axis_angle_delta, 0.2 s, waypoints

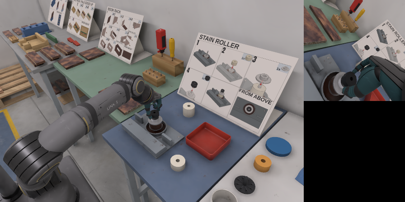R 489 -39 98, 0 -1 -100, 97 24 -1, 25, tips 13 13 105, 13 65 105, 6 36 58. Base. Camera 119 -555 630, 46 65 -60, 77 -63 -9

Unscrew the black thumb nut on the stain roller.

position: 0.0 0.0 -0.2; rotation: 0.00 0.00 -1.00 34.0; gripper: 2.5; thumb: 0.0 0.1 0.0; index: 0.0 0.0 0.0; middle: 0.0 0.1 0.4
base: 0.0 0.0 0.0
